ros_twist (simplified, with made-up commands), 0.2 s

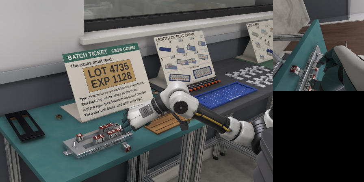R 514 -312 90, 43 -47 -77, 74 67 0, 19, tips 15 23 124, 15 70 125, 6 43 74, -10 40 66, -21 39 60. Base. Camera 427 636 637, 7 -92 -38, -99 -9 5

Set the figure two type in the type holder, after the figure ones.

twist: {linear: {x: 0.010, y: -0.005, z: -0.058}, angular: {x: -0.28, y: -0.29, z: 0.28}}
gripper: {position: 0.019}
thumb: {thumb_x: 0.000, thumb_y: 0.000, thumb_z: 0.000}
index: {index_x: 0.000, index_y: 0.000, index_z: 0.000}
middle: {middle_x: 0.000, middle_y: 0.000, middle_z: 0.000}
ring: {ring_x: 0.000, ring_y: 0.000, ring_z: 0.000}
little: {little_x: 0.000, little_y: 0.000, little_z: 0.000}
cmd_vel: {linear: {x: 0.000, y: 0.000}, angular: {z: 0.00}}
